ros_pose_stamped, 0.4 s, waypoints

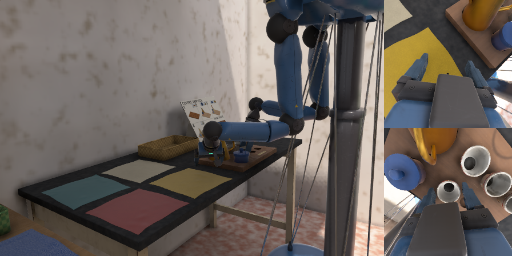R 341 -2 864, 17 20 -96, 76 -64 0, 67. L 363 305 865, 45 -50 -74, -75 -67 0, 94. Base. Camera -350 1354 1255, 59 -78 -18, -80 -60 -3
right_pose: {position: {x: 0.3413, y: -0.0017, z: 0.8637}, orientation: {x: -0.899, y: -0.418, z: -0.120, w: 0.057}}
right_gripper: {position: 0.0667}
left_pose: {position: {x: 0.3633, y: 0.3049, z: 0.8654}, orientation: {x: 0.851, y: -0.382, z: 0.329, w: 0.147}}
left_gripper: {position: 0.0940}
base: {forward: 0.0000, left: 0.0000, turn_left: 0.000}

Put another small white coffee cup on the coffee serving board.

right_pose: {position: {x: 0.3492, y: -0.0360, z: 0.8993}, orientation: {x: -0.899, y: -0.418, z: -0.117, w: 0.055}}
right_gripper: {position: 0.0697}
left_pose: {position: {x: 0.3634, y: 0.3050, z: 0.8654}, orientation: {x: 0.851, y: -0.382, z: 0.329, w: 0.147}}
base: {forward: -0.0001, left: 0.0000, turn_left: 0.000}
